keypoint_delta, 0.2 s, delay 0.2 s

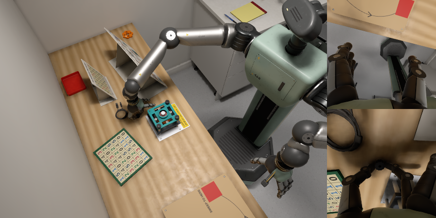R -190 1204 687, 4 100 2, 73 -5 68, 21, tips 0 -24 144, 23 103 128, 0 15 147, -23 103 128. L 369 944 257, 0 100 0, -61 0 80, 126, tips 0 76 145, 23 -74 147, 0 -74 147, -23 -74 147. Base. Camera 1222, -3 86 51, 100 4 0

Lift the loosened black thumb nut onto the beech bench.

R500486500487501488514499513t500490501i500500500m500511500r500500500 L499500500
